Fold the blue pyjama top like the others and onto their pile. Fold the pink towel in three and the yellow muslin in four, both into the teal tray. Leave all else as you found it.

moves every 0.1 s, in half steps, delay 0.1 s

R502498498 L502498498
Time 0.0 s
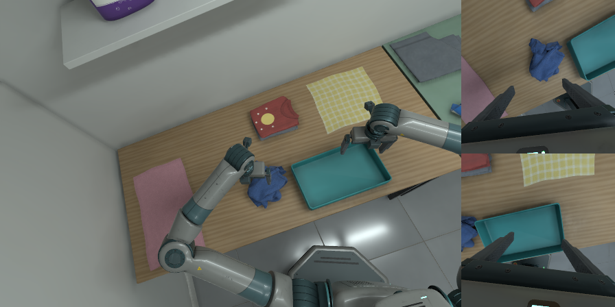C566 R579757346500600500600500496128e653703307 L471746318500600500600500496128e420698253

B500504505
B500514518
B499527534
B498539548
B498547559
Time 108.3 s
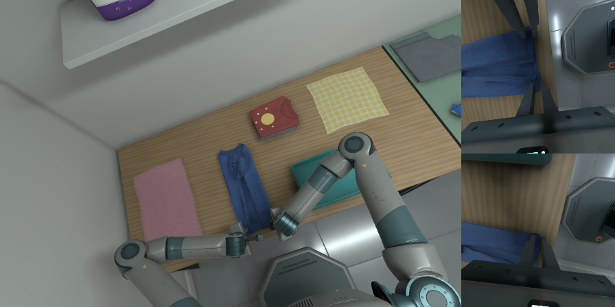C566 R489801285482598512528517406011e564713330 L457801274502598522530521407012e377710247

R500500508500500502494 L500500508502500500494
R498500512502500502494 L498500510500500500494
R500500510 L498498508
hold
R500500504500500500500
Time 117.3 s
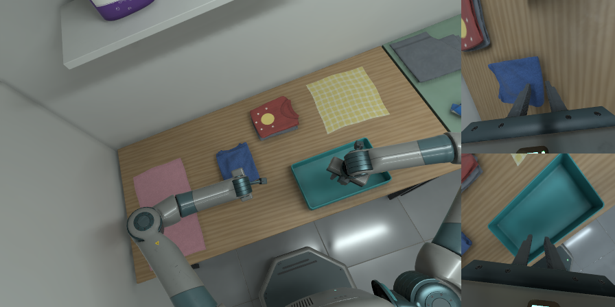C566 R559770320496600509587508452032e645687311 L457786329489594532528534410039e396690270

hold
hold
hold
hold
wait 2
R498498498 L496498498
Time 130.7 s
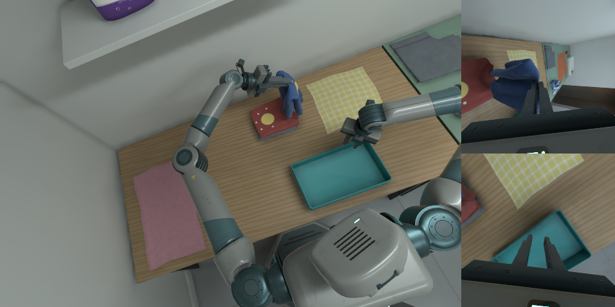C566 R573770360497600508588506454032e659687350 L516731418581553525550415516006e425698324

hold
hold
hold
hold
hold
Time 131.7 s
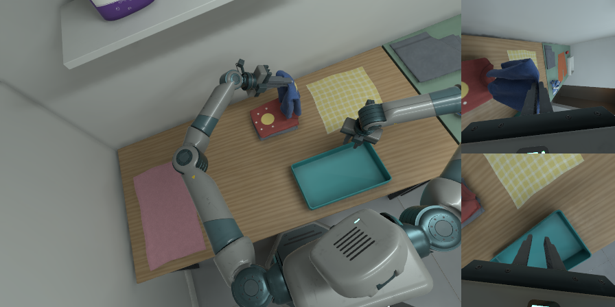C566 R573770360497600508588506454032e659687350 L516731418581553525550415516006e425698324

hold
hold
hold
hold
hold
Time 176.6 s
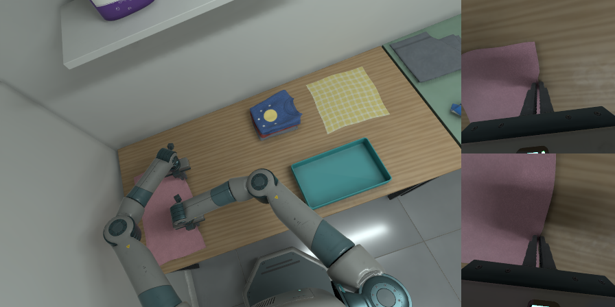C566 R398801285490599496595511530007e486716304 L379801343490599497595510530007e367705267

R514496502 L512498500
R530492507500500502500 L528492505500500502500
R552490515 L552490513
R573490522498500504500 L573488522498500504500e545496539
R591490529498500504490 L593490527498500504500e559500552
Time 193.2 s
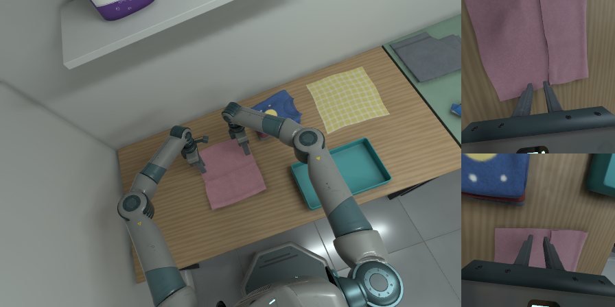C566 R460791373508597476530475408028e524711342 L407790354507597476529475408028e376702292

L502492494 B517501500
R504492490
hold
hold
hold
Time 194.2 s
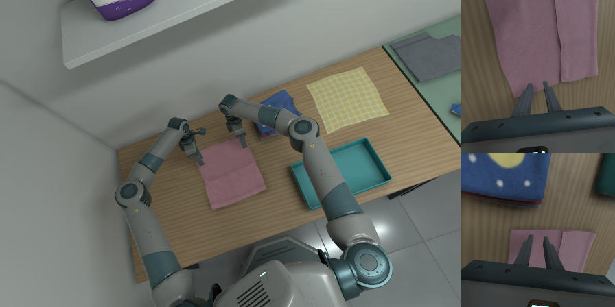C566 R458790378508597476530475408028e523710346 L405790359507597477529476408028e374702296

hold
hold
R492500514506500502500 L492500516506500502500
R483502530512500504500 L481504533512500504500
R477504541518500505500 L475508545516500504500
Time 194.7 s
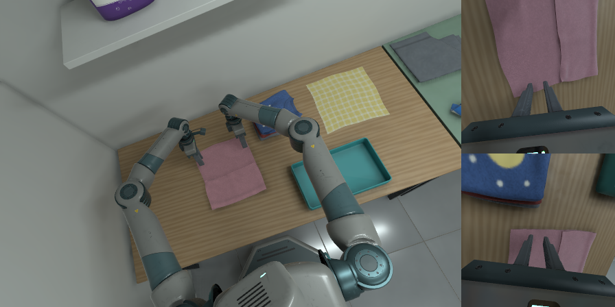C566 R458790380507597478530476408028e522710346 L404790360507597478530477407028e374702296

R473508547518502507500 L473512549518500505500
R475514547516500504500 L473514547516500504500
R477518545514500504500 L475518547514500504500
R477524541512500504500 L477522543512500504500
R481526539512500504500 L481526539510500504500
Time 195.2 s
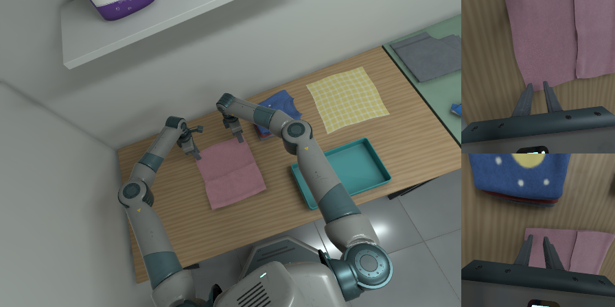C566 R453793389504599488530487406028e514711343 L399793370504599488530487405028e377705297

R487520526 L487520528
hold
R500502504
hold
hold
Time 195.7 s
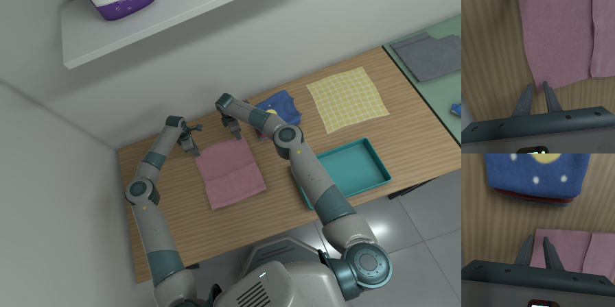C566 R450796394503600491530491405028e510713341 L396796375503600491530491405028e380707299

hold
R502510500 L502510498
R502520502 L502520498
R504524500 L502526498
R504522498 L500524498
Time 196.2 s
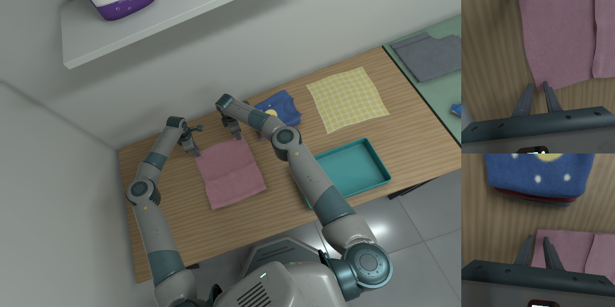C566 R450799394502600492530491405028e507714340 L396799375503600491530491405028e381709299

R504518496 L502518496e516512506
R504514494500500500496 L502512496500500500496
L502506496
R506502492500500500492 L502502494502500500496
R506500490 L504500492
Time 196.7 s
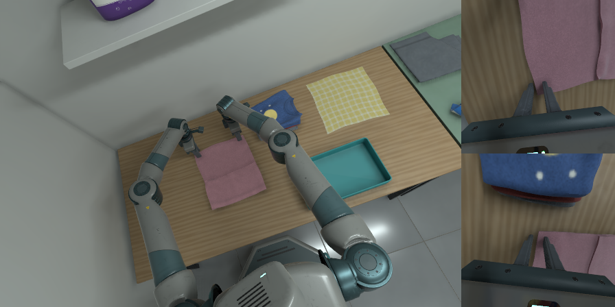C566 R450802394502600491530491405028e506716339 L397802375503600491530491405020e381710299

R506500488500500500488 L504500492500500500495
L504500492
R506500490502500500496 L504500490500500500496
R506500488 L504500490
R506500488500500500494 L502500488500500500493
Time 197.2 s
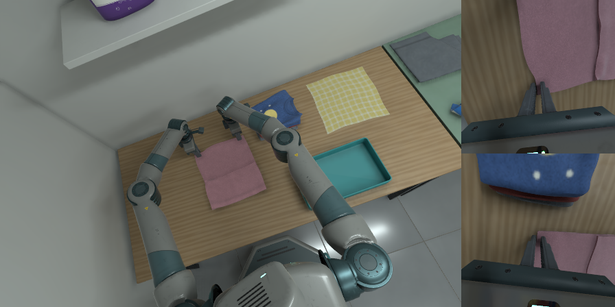C566 R450802393503600492531492405013e509716340 L397802374503600492530492405013e380709298

R506500486500502500494 L504500488500500500494
R506502486 L504504486
R506502488 L504504488
hold
L502502492498500500490
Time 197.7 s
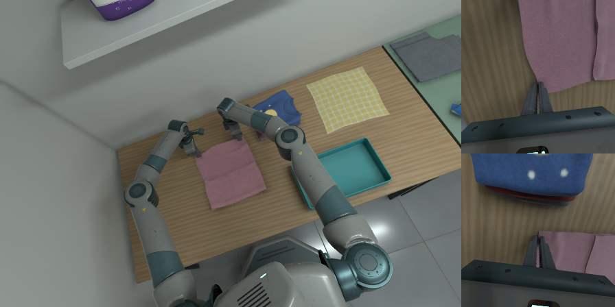C566 R451801392503600492530492405007e512715342 L397801372503600492530492405006e378709297

hold
hold
hold
hold
hold
R504476492504500502500 L502482494504500502500
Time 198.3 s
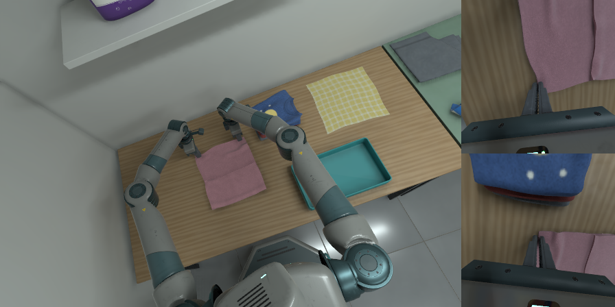C566 R451801392503600492530492405006e512715342 L397801372503600492530491405004e378709298

R506452488508500502500 L504456488508500504500
R509430480510500504500 L507434480512500504500
R513418472512500504495 L511420472512500504500e453442473
R517416460512500504500 L515416462512500504500
R521420453512500504500 L519420455512500504500
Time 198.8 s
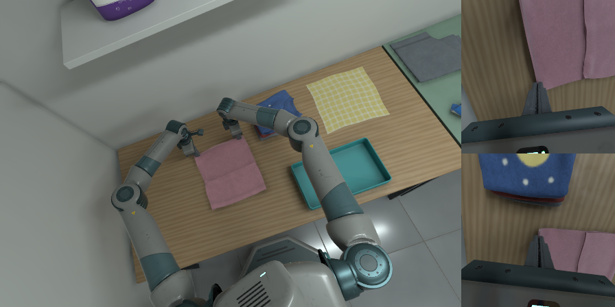C566 R452789388500600499530499405003e526707347 L399789369500600499530499405003e369699292

R524426443512500504500 L522426445512500504500
R526430437512500504500 L526432437512500502500
R530438429510500504500 L528438429512500502500
R532444423510500504500 L530442423512500502500e455458453
R534452415510500504500 L532450417512500504500
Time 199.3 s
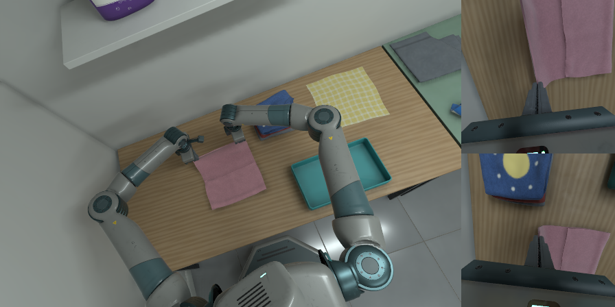C566 R457776376497600508530508405003e541699350 L403776357498600508530508405003e358689282

R537458411512500504500 L535458411512500504500
R539468407512500504500 L537468407510500504500
R539476403512500502500 L539478405510500502500
R539486403512500502500 L539486405510500502500
R539494403512500502500 L537496405512500504500e481494473
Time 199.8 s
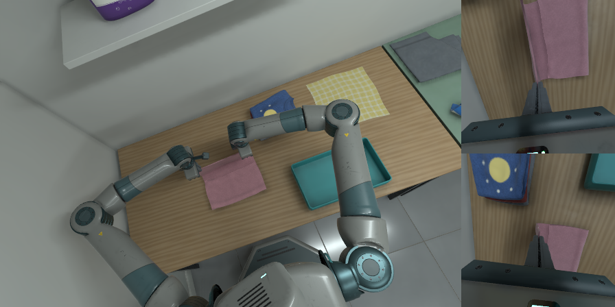C566 R464770358495598517530518406003e552694350 L410770339495599516530517406003e351684274

R539504403512500504500 L537504405512500504500e483498478
R539512405512500504500 L537512407512500504500e486508484
R539522409510500504500 L537520409512500504500e490520490
R534532413510500504500 L534530415512500504500e496528498
R532540419512500502500 L532540421512500502500e500536502
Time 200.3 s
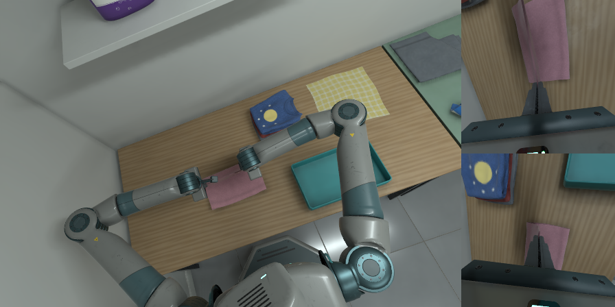C566 R471773339492597525529526408003e556697350 L417773321492597525529526408003e348686270

R528546427512500504500 L528546427512500502500
R526554433512500504500 L526554433512500504500
R524560441512500504500 L524560441512500504500
R521566451512500502500 L521566451512500504500
R517570460510500502500e484562494 L517570460510500502500
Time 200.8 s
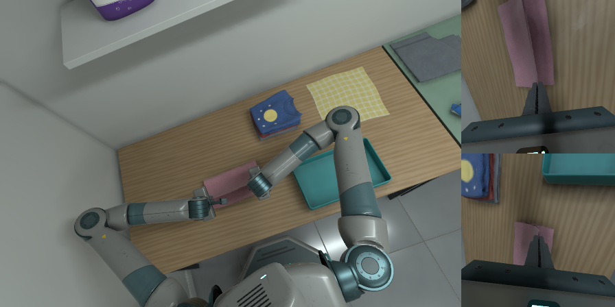C566 R476784327489594533528534410003e553707350 L421784308489594533529534411003e349697272

R513574470508500502500e486560492 L513574470508500502500
R509572478 L509572478
R506552486 L506552486
R504530492 L504530492
hold
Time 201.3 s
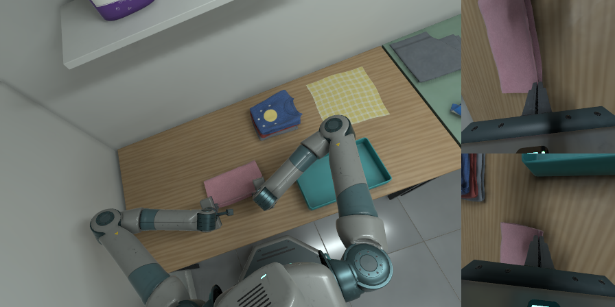C566 R477797323489593536528537412003e551717348 L423797304489593536528537412003e351709273

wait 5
R500498500
hold
hold
R502498498500500500512 L500498498500500500512
R502498498500500500527 L500496496500500500527
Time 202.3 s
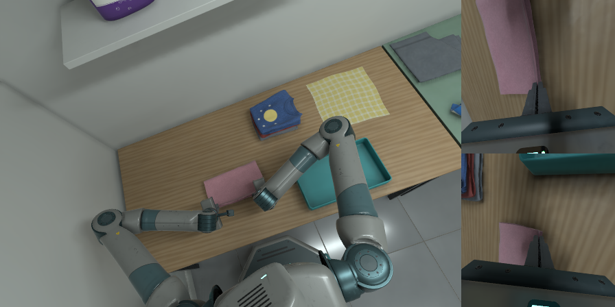C566 R477797323489593536528537412008e551717348 L423797304489593536528538412003e351709273

R502496496 L502496496
R502496496500500500518 L502494496498500500518
R502494498492500498500 L502494500490500498500
R502494500484500496500 L500494504484500496500
R500494500484500496500 L500494504484500496500
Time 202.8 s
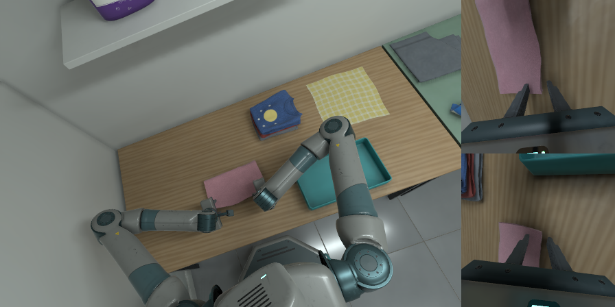C566 R477797322489594534528535411048e552716348 L423797304489594533528535411048e350707273

L500496502490500496500
L502496500
hold
R502498498
hold
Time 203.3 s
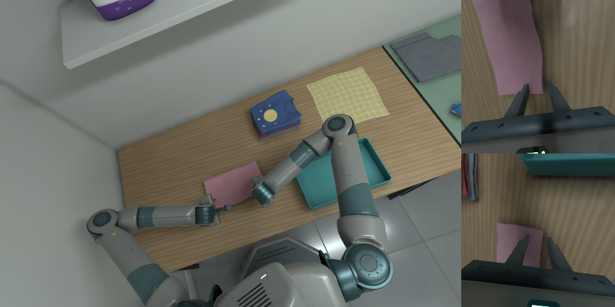C566 R477796322491596528529530409048e553715348 L423796304491596528529529409048e350706272

R502500500498500500496 L502502498500500500496
R500512500494500498500 L502512498494500498500e502498502
R500522502488500496500 L502524498488500496500e502500502
R500528500 L502526498e504500504
R502524500494500498493 L500522498494500498493e502508500
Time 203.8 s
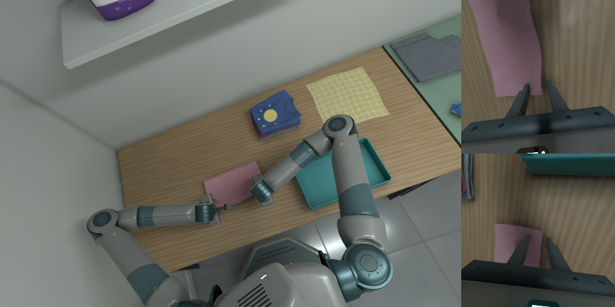C566 R477799323493597524529525408044e554715348 L423799304493597524530525408044e350706272

R500514502500500500500 L500514500500500500500
R500506506506500502493 L500506504506500502493
R498502508510500504500 L498502508510500504500
R498500508514500504493 L498500510514500504493
R498500512516500506500 L496500512516500506500
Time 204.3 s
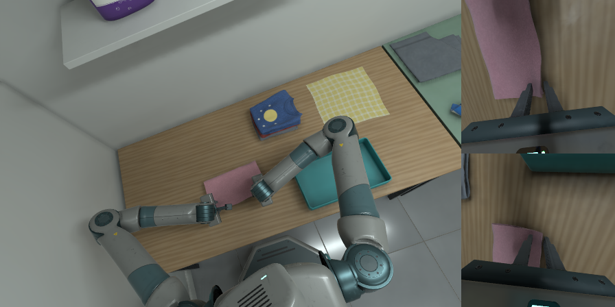C566 R477801324491596527529528409023e554717348 L423801305491596527529528409023e350708272

R498500510516500506492 L498500510518500507492
R498500510516500504500 L498498510516500506500
R498498510514500504492 L498498510514500504492
R498498510512500504492 L498496510512500504492
R498498510510500502500 L496498510
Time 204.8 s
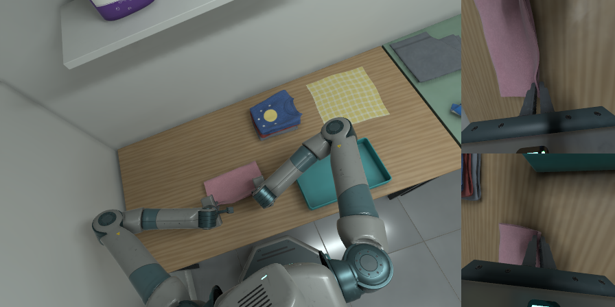C566 R476800326488592536528538412008e552719348 L422800307488592536528538412009e351710272

L498498508506500502500
hold
R502500502
hold
hold
R502482504498500500500 L498482502498500500500
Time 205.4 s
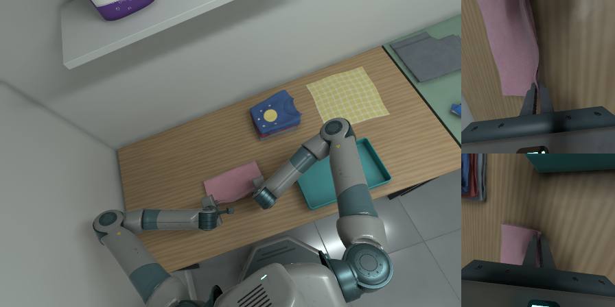C566 R476800327488591539528541413008e552719348 L422800308488591539528540413008e351711272

R500464506496500498500 L498464506496500498500
R498448510494502498500e504450510 L496448510494500498500
R498438512492500498500 L496440512492500498500
R496432514492500498500 L496434514492500498500e492432500
R495430518492500498500 L495430518492500498500
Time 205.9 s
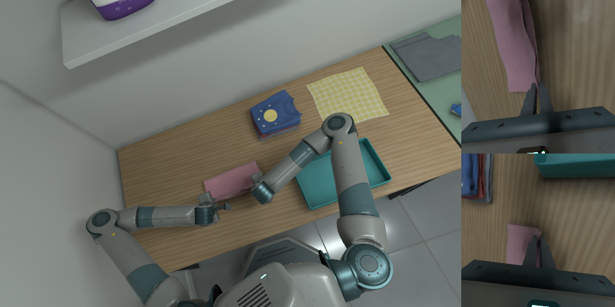C566 R475791329489593535528537411007e553710349 L421791310489593535528536411008e349702272

R493426524490500498500 L493424524490500498500
R493422530486500496500 L491420532488500496500
R491416536484500496500 L489416538486500496500
R489414540484500496500 L487414544484500496500
R489414540484500496500 L487414544484500496500
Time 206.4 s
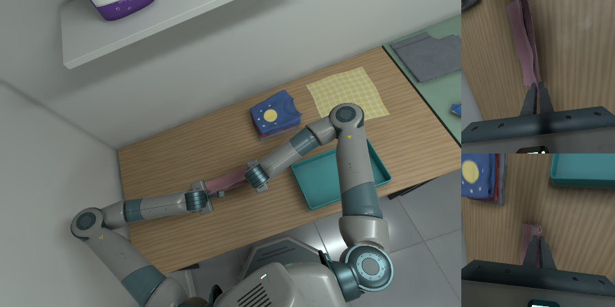C566 R473776335491596527529528409007e556698350 L419776317492596527529528409008e348688271

R489414538484500496500 L487414540484500496500
R491416532486500496500e504440498 L489416534484500496500
R493418524488500496500 L491418528486500496500
R495422518488500496500 L493422522488500496500
R496426516488500496500 L495424518488500496500e510456500
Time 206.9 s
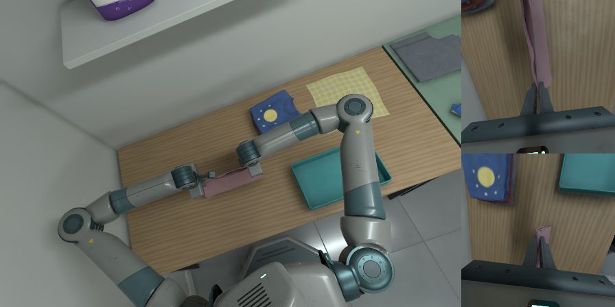C566 R471760342494598517530518406007e558686350 L416760324495598517530518406008e349677269

R498428512488500496500 L498426514488500496500e510458500
R500432510488500496500 L498432510488500498500e512460502
R500450504 L500452506
L500472502
L500488500498500500500
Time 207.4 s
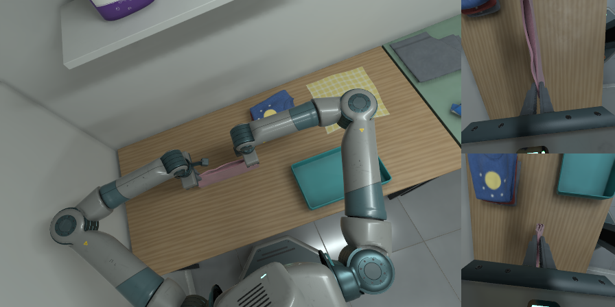C566 R471748344496599510530511405007e557680349 L416748326497599510530511405008e350670269

hold
hold
hold
hold
hold
